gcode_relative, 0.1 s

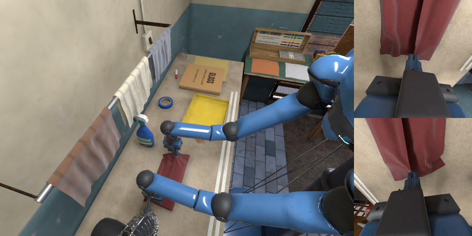R 611 -104 888, -19 1 -98, 98 -3 -19, 2. L 620 177 888, -18 1 -98, -98 3 18, 2. Base. Camera 449 448 1845, 18 -64 -75, -97 -26 -1

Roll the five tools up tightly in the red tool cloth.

T1 G91 G1 X-0.3 Y0.1 Z-3.4 A0.0 B0.2 C0.0 S1.1
T2 G91 G1 X-0.7 Y-0.4 Z-3.2 A0.0 B0.5 C0.0 S0.5
